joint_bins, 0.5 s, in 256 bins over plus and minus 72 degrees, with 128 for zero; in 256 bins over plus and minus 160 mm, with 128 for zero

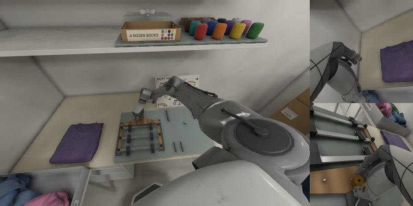R joints 69 30 -127 40 -4 61 49, 648 -177 805, 0 0 -100, -40 92 0, 25, tips 15 30 134, 26 70 136, 6 71 136, -11 44 71. L joints 1 76 13 136 65 -82 42, 496 450 1171, 0 0 -100, -100 0 0, 104, tips 9 10 133, 25 -112 135, 6 -113 135, -11 -113 131. Torso joints 836. Base. Head -29 46. Camera 127 -37 1536, 61 -34 -72, -48 -88 0

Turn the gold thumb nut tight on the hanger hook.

128 128 128 128 128 128 128 11 128 137 126 127 121 127 128 121 126 128 128 126 128 128 128 128 128 128 128 255 128 128 128 128 128 128 128 128 128 128 128 128 128 128 128 128 128 128
